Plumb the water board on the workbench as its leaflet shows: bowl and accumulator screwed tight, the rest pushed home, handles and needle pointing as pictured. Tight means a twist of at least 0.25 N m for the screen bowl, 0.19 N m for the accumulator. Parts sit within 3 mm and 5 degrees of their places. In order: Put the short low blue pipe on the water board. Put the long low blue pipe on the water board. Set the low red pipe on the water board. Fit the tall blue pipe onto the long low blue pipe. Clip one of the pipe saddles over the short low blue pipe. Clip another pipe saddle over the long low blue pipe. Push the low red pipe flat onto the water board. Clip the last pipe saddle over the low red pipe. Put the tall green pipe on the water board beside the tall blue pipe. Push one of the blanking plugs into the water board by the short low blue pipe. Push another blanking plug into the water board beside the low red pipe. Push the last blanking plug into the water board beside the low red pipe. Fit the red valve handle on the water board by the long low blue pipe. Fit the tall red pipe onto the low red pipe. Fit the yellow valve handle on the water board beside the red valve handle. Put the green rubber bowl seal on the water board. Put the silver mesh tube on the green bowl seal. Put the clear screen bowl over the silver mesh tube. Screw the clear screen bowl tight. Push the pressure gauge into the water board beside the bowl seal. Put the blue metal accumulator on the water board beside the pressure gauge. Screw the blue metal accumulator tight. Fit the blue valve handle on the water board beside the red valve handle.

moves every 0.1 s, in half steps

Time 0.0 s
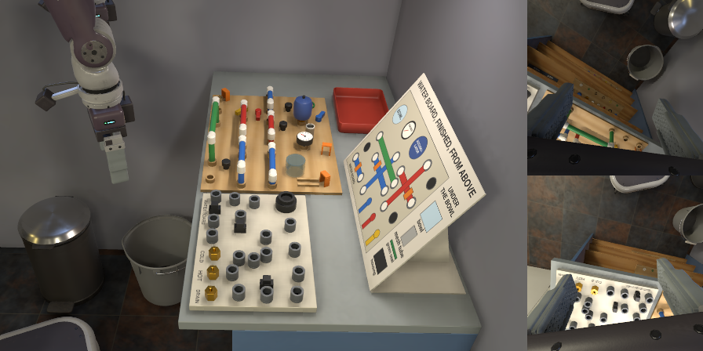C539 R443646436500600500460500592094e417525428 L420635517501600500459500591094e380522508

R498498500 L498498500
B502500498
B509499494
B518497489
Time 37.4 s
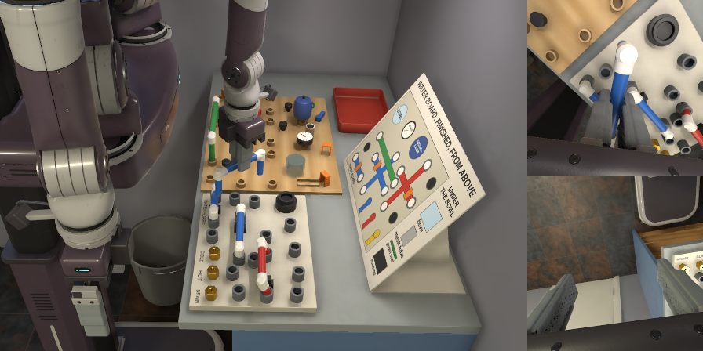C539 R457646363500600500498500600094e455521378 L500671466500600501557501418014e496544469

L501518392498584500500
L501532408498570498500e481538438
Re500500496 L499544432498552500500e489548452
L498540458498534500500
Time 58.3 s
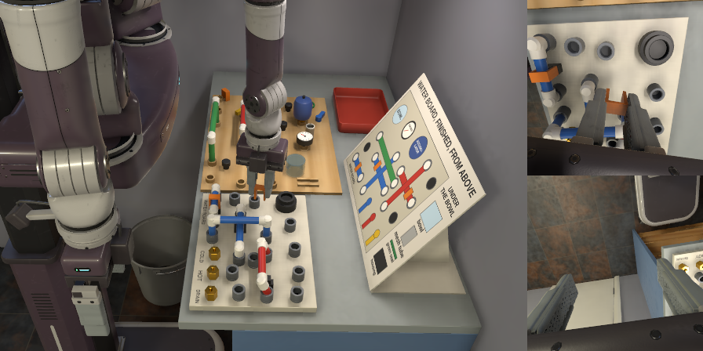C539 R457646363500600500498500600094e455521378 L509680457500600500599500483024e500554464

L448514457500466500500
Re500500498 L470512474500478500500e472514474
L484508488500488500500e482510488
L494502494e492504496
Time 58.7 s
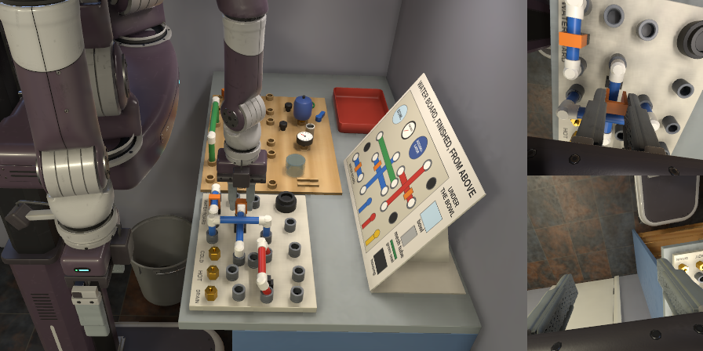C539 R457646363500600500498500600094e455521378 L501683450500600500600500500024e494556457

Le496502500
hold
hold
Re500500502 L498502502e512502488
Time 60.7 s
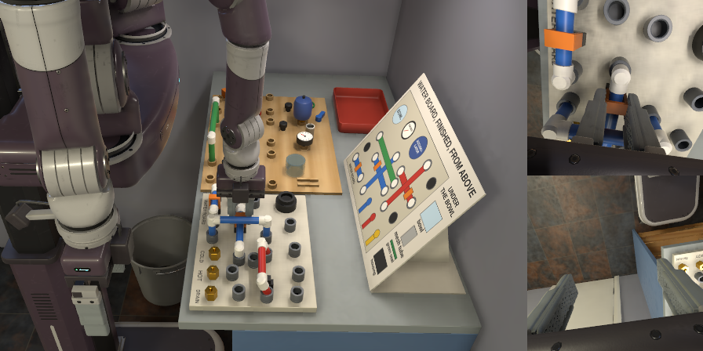C539 R457646363500600500498500600094e455521378 L501692450500600500600500501024e497565454

hold
hold
hold
L500500502
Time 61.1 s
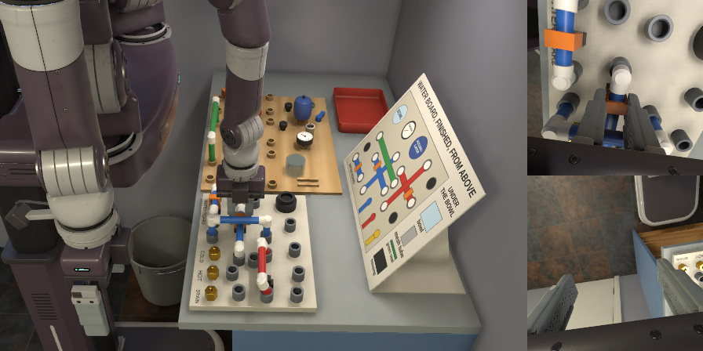C539 R457646363500600500498500600094e455521378 L501692450500600500600500501024e497566454

hold
hold
hold
hold
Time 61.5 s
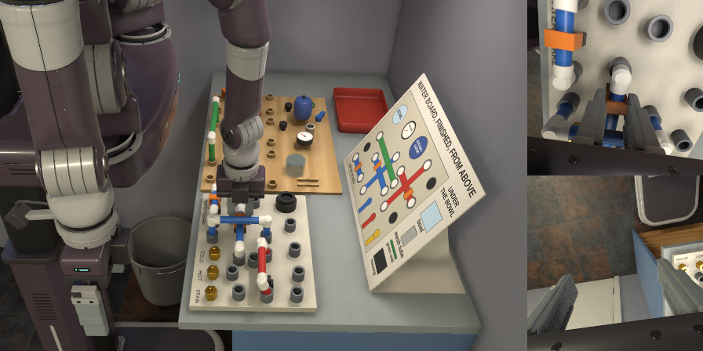C539 R457646363500600500498500600094e455521378 L501692450500600500600500501024e497566454

hold
hold
hold
L500500502500500500514
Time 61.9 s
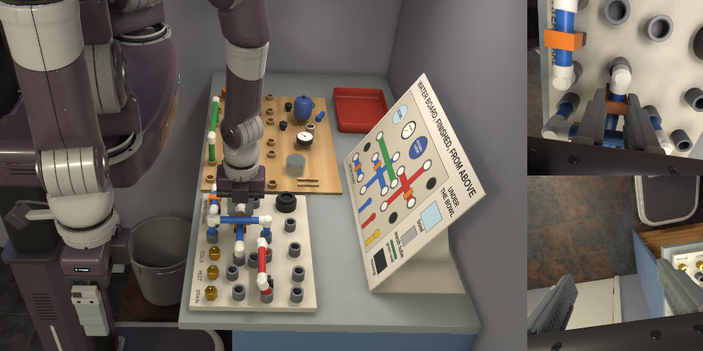C539 R457646363500600500498500600094e455521378 L501692450500600500600500501025e497566454

L500498502500500500508
hold
L498490502
L498478502
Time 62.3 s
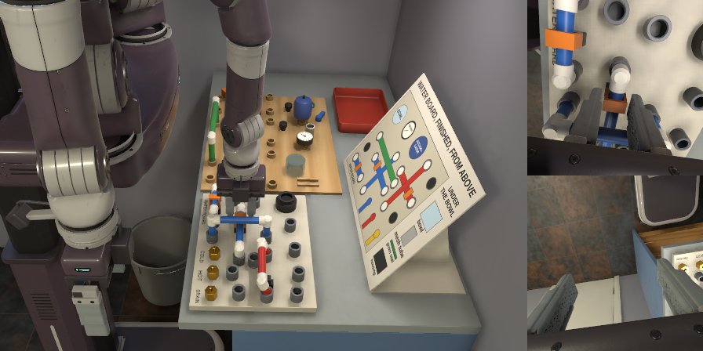C539 R457646363500600500498500600094e455521378 L501691450500600500600500501032e497565454

Re500500496 L498458502e484462516
L498442500e476448522
L502446484500500494500
L510458464502500486500
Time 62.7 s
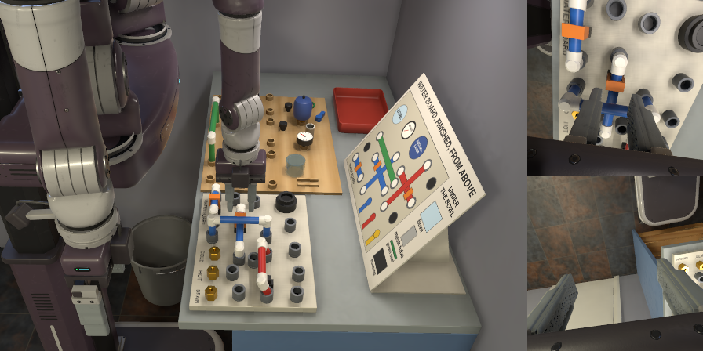C539 R457646363500600500498500600094e455521378 L501680447502600499600498501032e493555457

L517470448504498478500
L521482430502498470500
L519494416500500470500
L521502412498500470500
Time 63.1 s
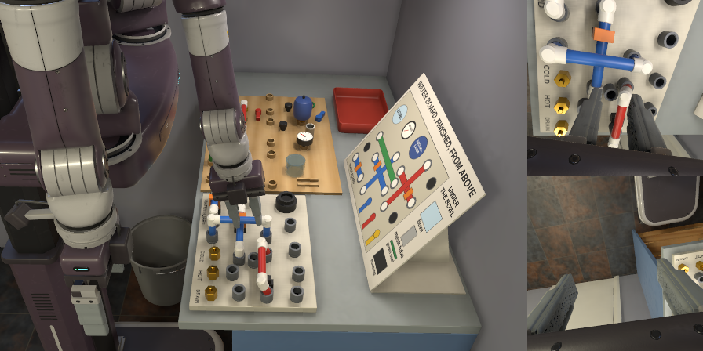C539 R457646363500600500498500600094e455521378 L506677431523597501597477501032e477558458

L521508420496500472500
L517512436496500476500
L511512454496500482500
L504512476496500490500
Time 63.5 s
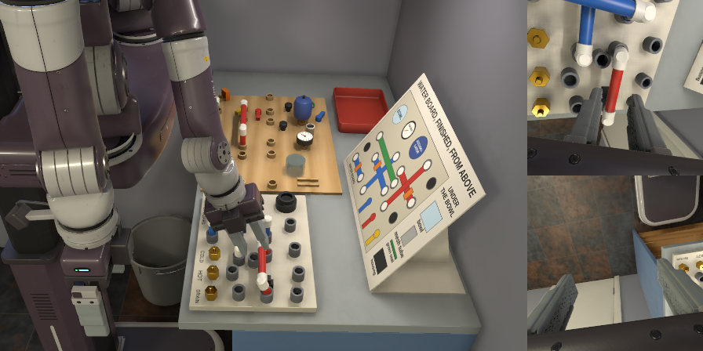C539 R457646363500600500498500600094e455521378 L509680419537593500593463502032e471568454

L502512494
L500508502
hold
hold
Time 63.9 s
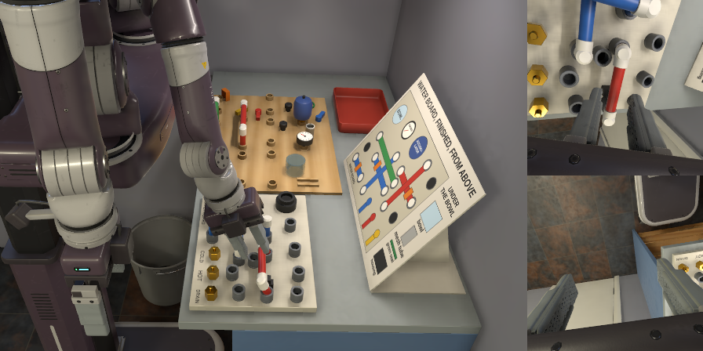C539 R457646363500600500498500600094e455521378 L509681418538593499593462502032e470570453

L504510502
L510522502502500502500
L514534502
L514538500
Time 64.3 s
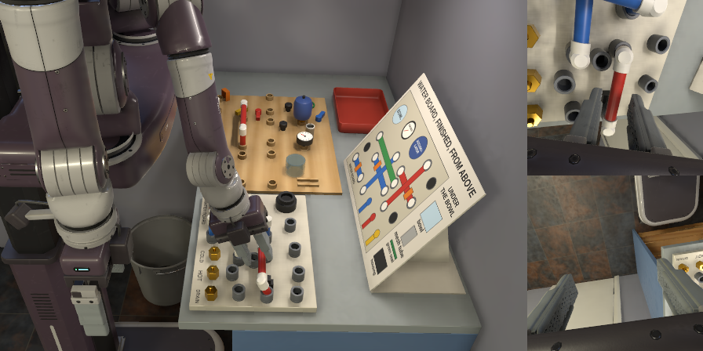C539 R457646363500600500498500600094e455521378 L511685418537593500593463502032e472574452

L510528502
L506512502
hold
hold
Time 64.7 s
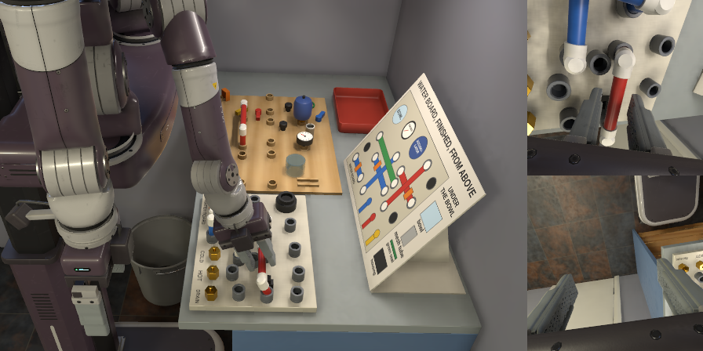C539 R457646363500600500498500600094e455521378 L512689418537593500593463502032e474577451

hold
hold
L500500502500500500468
hold
hold
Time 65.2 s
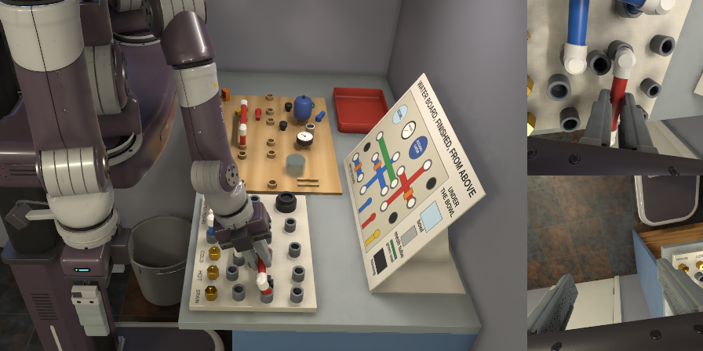C539 R457646363500600500498500600094e455521378 L512689418537593500593463502014e474578451

hold
L498498502
L498492502
L498486502500500502500
L500484502500500508500
